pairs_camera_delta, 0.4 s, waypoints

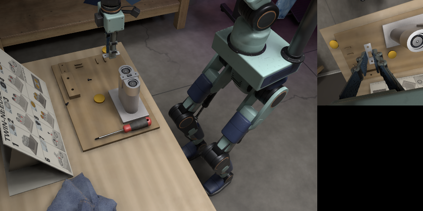R -170 -196 1306, -10 63 77, 41 73 -55, 18. Camera 1851, 9 -63 -77

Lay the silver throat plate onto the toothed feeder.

position x=+52 y=+34 z=-94 rotation rx=-0.1 ry=+0.3 rz=-0.3 grip=-3
